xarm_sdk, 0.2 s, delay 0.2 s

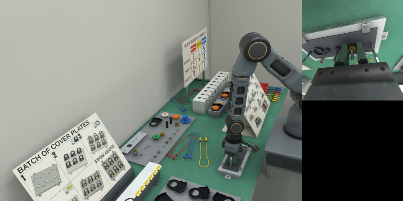R 318 133 44, 0 0 -100, -1 100 0, 23. Base. Camera 35 1154 878, 51 -74 -44, -85 -52 -11
arm.set_servo_cartesian([317.7, 132.8, 43.8, 180.0, 0.3, -179.5])
arm.set_gripper_position(208)
base.move(0.0, 0.0, 0.0)

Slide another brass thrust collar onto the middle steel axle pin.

arm.set_servo_cartesian([318.4, 132.5, 66.9, 180.0, 0.2, -179.5])
base.move(-0.1, 0.0, 0.0)
